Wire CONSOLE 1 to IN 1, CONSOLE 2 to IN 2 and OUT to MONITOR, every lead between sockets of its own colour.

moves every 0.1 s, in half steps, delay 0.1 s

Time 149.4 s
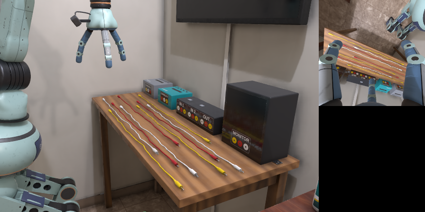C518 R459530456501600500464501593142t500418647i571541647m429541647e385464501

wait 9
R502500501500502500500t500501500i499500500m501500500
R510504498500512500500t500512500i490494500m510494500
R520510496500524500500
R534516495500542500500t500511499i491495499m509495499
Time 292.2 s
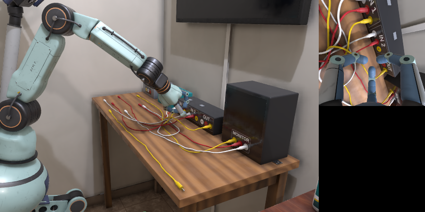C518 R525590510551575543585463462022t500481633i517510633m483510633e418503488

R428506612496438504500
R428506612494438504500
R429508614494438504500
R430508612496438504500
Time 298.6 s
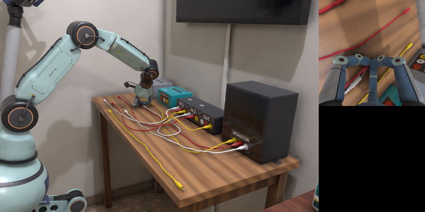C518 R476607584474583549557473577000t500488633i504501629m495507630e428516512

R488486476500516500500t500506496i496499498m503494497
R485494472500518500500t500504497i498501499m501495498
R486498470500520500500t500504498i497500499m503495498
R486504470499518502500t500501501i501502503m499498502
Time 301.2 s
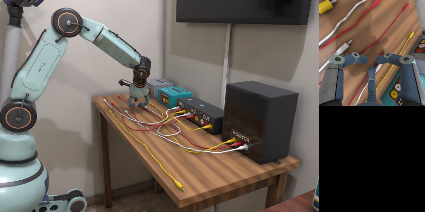C518 R474602566485583554572472564022t500481633i517510633m483510633e417505501

R500500500
R500500500500498500500
R510500503500494500500
R521500504500490500500
R531500505500486500500
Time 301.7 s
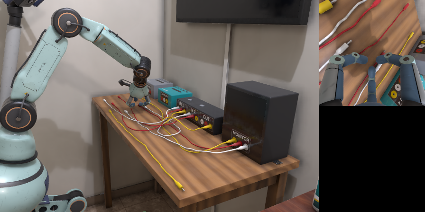C518 R475602566484583554571472565022t500481633i517510633m483510633e418505501

R538502504500482500500
R542502506500478500500
R541500507500478500500
R534500508500482500500
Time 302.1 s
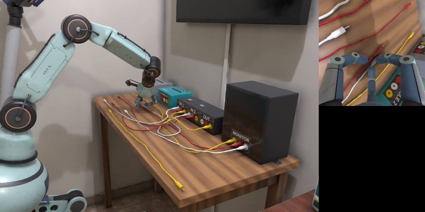C518 R482602567477583551562472574022t500481633i517510633m483510633e426511504

R524500505500488500500
R513500502
hold
hold
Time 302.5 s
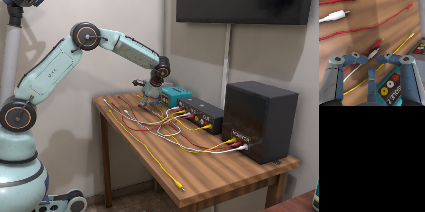C518 R488602568472583548554473579022t500481633i517510633m483510633e432517506

hold
R501504503
R502506505500498500500
R503508508
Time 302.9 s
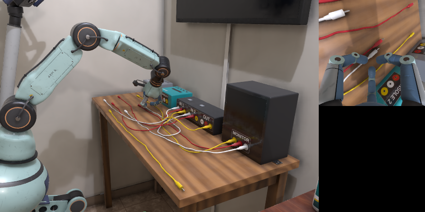C518 R488602568472583548554473579022t500481633i517510633m483510633e432517506

R503506508499498497500
R503506508
R501506507500498500500
R501508507500498500500
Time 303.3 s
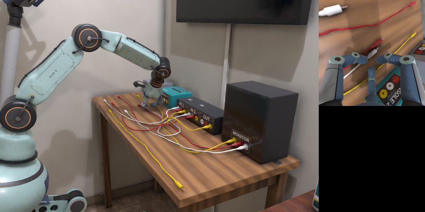C518 R488604570472584547553472580022t500481633i517510633m483510633e433518508

R501508507
R502510505
R501510503
R502510501
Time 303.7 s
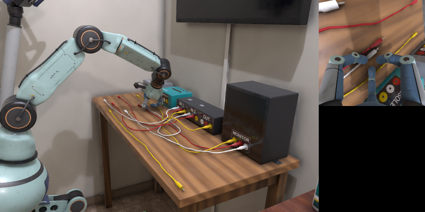C518 R489606571472584547552472581022t500481633i517510633m483510633e434519509

R500510500
R500510500
R500500500
hold
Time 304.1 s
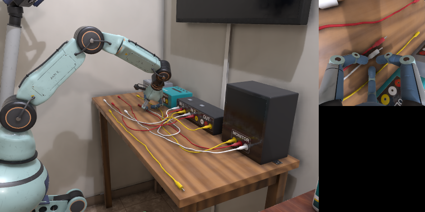C518 R489607571472584547552472581022t500482632i517510633m483510633e435520509

hold
hold
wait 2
Rt500500501i499499500m501499500
R500502500t500505500i496498500m504497500
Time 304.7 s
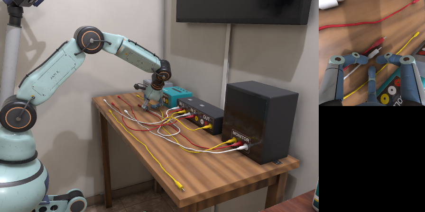C518 R489607571472584547552472581022t500481632i517510633m483510633e434520509

R500504500
R500506500t500505500i496498500m505497500
Rt500504500i496497500m505497500
R500504500t500503501i496497500m505497500
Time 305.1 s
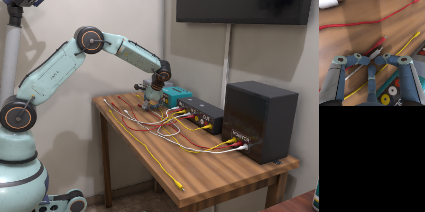C518 R489608571472584547552472581013t500486632i513508633m487507633e435520509

R499506502t500504501i496497500m505497500
R499506502t500504501i495498500m505497500
R499506502t500504501i495498500m505497500
Rt500504501i495498500m505497500
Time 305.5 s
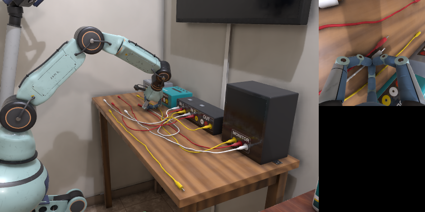C518 R489608571472584547552472581002t500492632i509505633m492504633e435520509

R501506503t500504501i495497500m506497499
R501506503t500505500i494496499m502499498
Rt500506499i494496498
Rt500502499i497498498m504497497
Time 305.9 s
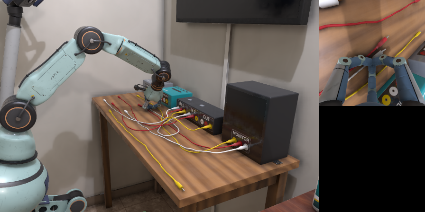C518 R489608571472584547552472581000t500494634i507504635m494504636e435520509

Rt500504496i493495494m509494494
Rt500507495i489493491m513492491
R499506502t500505496i492494493m510494492
R499504502t500497498i500499496m501499495
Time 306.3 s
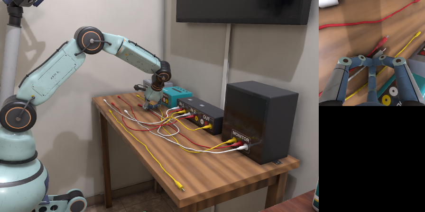C518 R489608571472584547552472581000t500494633i506504634m494504635e435520509

R499502502t500489499i508504498m492504497
R499500502t500487500i510505499m490505499
R501492498t500487502i509505501
R500480496t500489502
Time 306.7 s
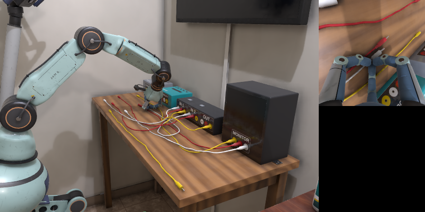C518 R489608571472584547552472581009t500487631i511506632m489507632e435520509

R498476490
R498476486502498501500t500499501
R499486488t500503500
R498494495
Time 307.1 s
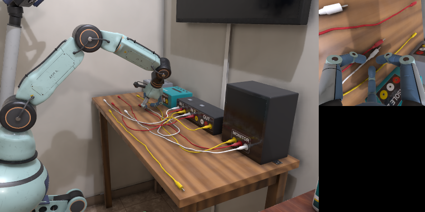C518 R488604569471583547552472581024t500477633i516509633m484509633e433518508

hold
Rt500501500
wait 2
R502500501
R500502504
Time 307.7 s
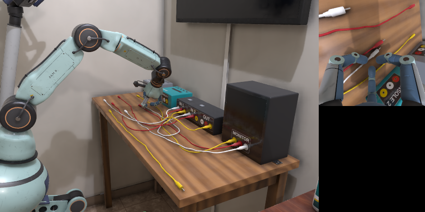C518 R488603569471583547552472581022t500481633i517509633m484509633e433518507

R501504507499498502500
R500504509499496502500
R500506509498496499500
R498506508
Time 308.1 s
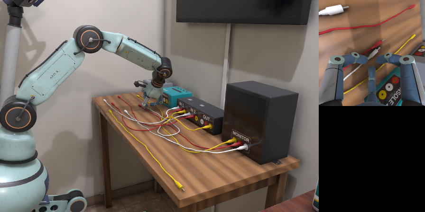C518 R488604570470583546550473582022t500481633i517509633m484509633e434519508

R500504509500498500500
R500506509500496500500
R499506506
R500508504
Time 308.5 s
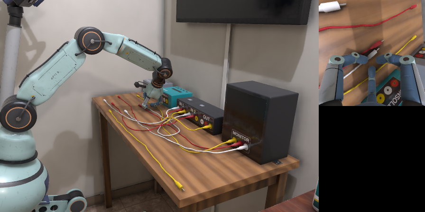C518 R488605572469584545548473583022t500481633i517509633m484509633e435521509

R501510503
R499510502500498500500
R499510502
R500510500
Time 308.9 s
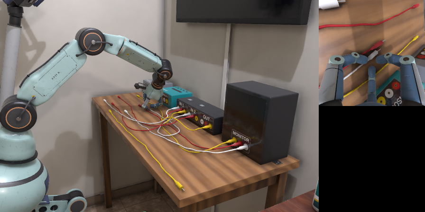C518 R488607573468584545548473584022t500481633i517509633m484509633e435522510

R500510500
R500500500
hold
Rm499500500
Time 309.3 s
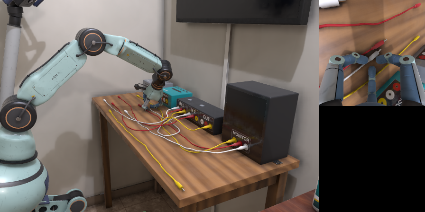C518 R488607573469584545547473584021t500481632i517509633m484509633e436522510

hold
hold
hold
Rt500505501i495497500m505497500
R500504500t500505500
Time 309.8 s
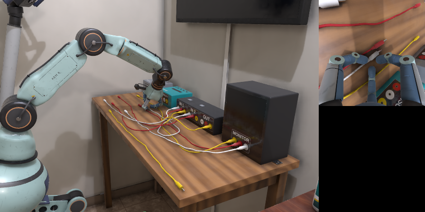C518 R488607573468584545547473584022t500481632i517509633m484510633e436522510

Rt500505500
R502504501t500505500i495497500m505497500
R502506501t500504500i495497500m505497500
Rt500504500i495497500m505497500
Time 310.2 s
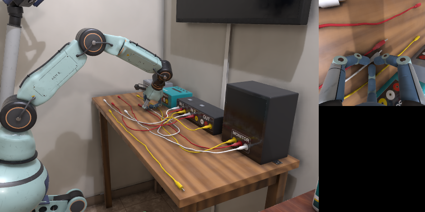C518 R488608572468584545547473584010t500487633i511506633m489507633e436522510

R499508502t500499499i499500499m505497499
Rt500501499i498499499m502499499
Rt500505497i493496496m506497495
R500508500
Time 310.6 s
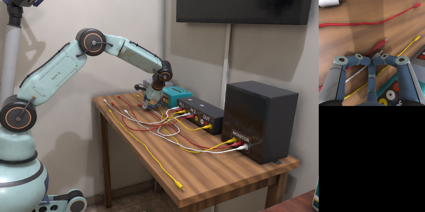C518 R488608573469584545547473584006t500488632i511506633m492505634e436522510

hold
Rt500505497i494497497m506496494
Rt500505497i496498498m506495494
Ri495498498m507494494
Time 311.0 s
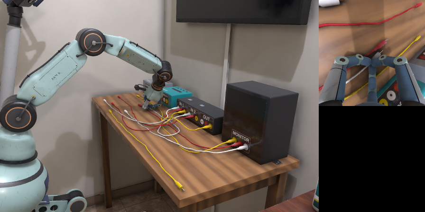C518 R488608572469584545548473584002t500490632i506503630m493506633e436522510

R501502503t500506496i495497497m508494493
R501488503500500500500i494497497
R502468501t500507496i494497496m509493492
R505438494500502500500t500508495i493497495m510493491
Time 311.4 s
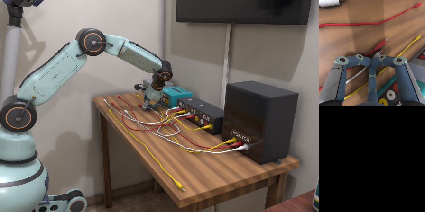C518 R488607572469584544548473584001t500490632i506502630m493506633e436522510

R508418488500508500500i492497495m511492491
R507430490500526500500t500509495i492496495m512492490
R504456496503546499500t500509494i491496494m512491489
R500480500503556499500t500510493i490495493m513490488
